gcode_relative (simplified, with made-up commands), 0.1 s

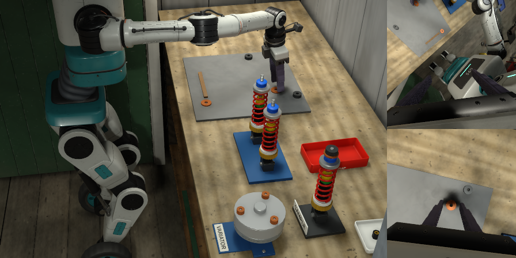R 651 -142 41, 14 1 -99, 3 -100 0, 52. L 276 92 466, -28 -31 -91, -51 -76 42, 128. Base. Camera 76 -1685 1124, 14 77 -62, 98 -18 -1

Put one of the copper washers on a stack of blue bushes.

T1 G91 G1 X-0.1 Y0.0 Z-4.3
